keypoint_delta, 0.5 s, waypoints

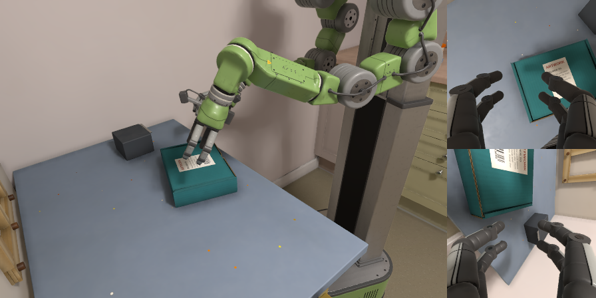R -93 410 928, -75 60 -27, -57 -80 -20, 50, tips 18 -33 147, 18 33 146, -18 33 146, -18 -33 147. L -95 373 642, -47 88 1, 2 -1 100, 60, tips 19 38 147, 18 -38 147, -18 -38 147, -18 37 147. Base. Camera 544, -3 51 86, 100 6 0

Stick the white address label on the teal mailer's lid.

R500500500497497499502504501t500500500i500500500m500500500r500501500 L502499491494497504494496495t500500500i500500500m500500500r500500500 B500500500
